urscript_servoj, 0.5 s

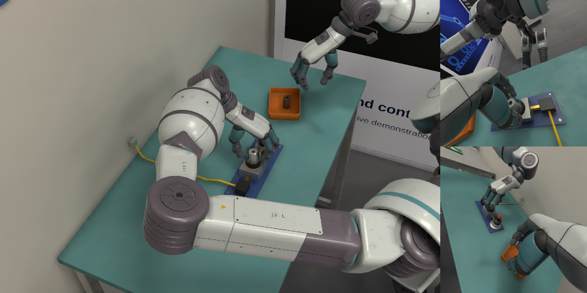R joints 129 56 -73 122 97 -69 8, 629 -102 164, 0 0 -100, 50 86 0, 36, tips 21 30 153, 30 86 154, 5 86 154. L joints -30 130 68 107 140 -83 -92, 601 179 83, 0 2 -100, 76 65 1, 47, tips 21 -24 154, 30 -92 154, 6 -92 155. Torso joints 280. Camera -91 823 1133, 54 -42 -73, -65 -75 -5
servoj([2.2486, 0.9794, -1.2715, 2.1223, 1.6909, -1.2038, 0.1352]) # right
rq_move(178) # right
set_thumb([0.021, 0.030, 0.153]) # right
set_index([0.030, 0.086, 0.154]) # right
set_middle([0.005, 0.086, 0.154]) # right
servoj([-0.5252, 2.2611, 1.1785, 1.8605, 2.4408, -1.4448, -1.6036]) # left
rq_move(154) # left
set_thumb([0.021, -0.024, 0.154]) # left
set_index([0.030, -0.092, 0.154]) # left
set_middle([0.006, -0.092, 0.155]) # left
set_torso([0.280])

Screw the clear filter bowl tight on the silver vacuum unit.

servoj([2.2480, 0.9791, -1.2723, 2.1212, 1.6907, -1.2042, 0.1340]) # right
set_index([0.030, 0.085, 0.154]) # right
servoj([-0.3331, 2.0535, 1.0039, 2.1037, 2.2005, -0.8893, -0.7029]) # left
